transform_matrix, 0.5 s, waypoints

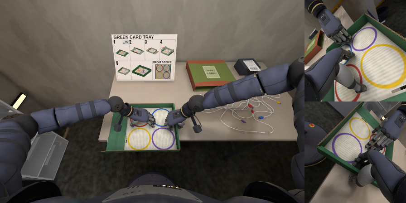R 405 -127 822, 0 -21 -98, 0 98 -21, 29, tips 15 24 124, 21 69 125, 4 69 125, -12 69 121, -28 72 110. L 422 53 815, 1 -2 -100, -1 100 -2, 96, tips 16 9 122, 21 -105 124, 4 -107 125, -13 -107 122, -28 -103 103. Base. Head 0 54. Camera 121 0 1462, 58 0 -81, 0 -100 0
right matrix: -1.000 -0.005 0.005 0.405 -0.006 0.978 -0.208 -0.127 -0.004 -0.208 -0.978 0.822; gripper: 0.029; thumb: 0.015 0.024 0.124; index: 0.021 0.069 0.125; middle: 0.004 0.069 0.125; ring: -0.012 0.069 0.121; little: -0.028 0.072 0.110
left matrix: -1.000 -0.010 0.014 0.422 -0.011 1.000 -0.024 0.053 -0.013 -0.024 -1.000 0.815; gripper: 0.096; thumb: 0.016 0.009 0.122; index: 0.021 -0.105 0.124; middle: 0.004 -0.107 0.125; ring: -0.013 -0.107 0.122; little: -0.028 -0.103 0.103
base: 0.000 0.000 0.000
head: 0.000 0.948

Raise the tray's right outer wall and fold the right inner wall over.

right matrix: -1.000 -0.005 0.005 0.406 -0.006 0.992 -0.129 -0.127 -0.004 -0.129 -0.992 0.849; gripper: 0.030; index: 0.022 0.070 0.125; little: -0.028 0.072 0.109
left matrix: -1.000 -0.013 0.001 0.421 -0.013 1.000 0.005 0.057 -0.002 0.005 -1.000 0.805; thumb: 0.018 0.008 0.123; middle: 0.003 -0.101 0.126; little: -0.028 -0.105 0.102
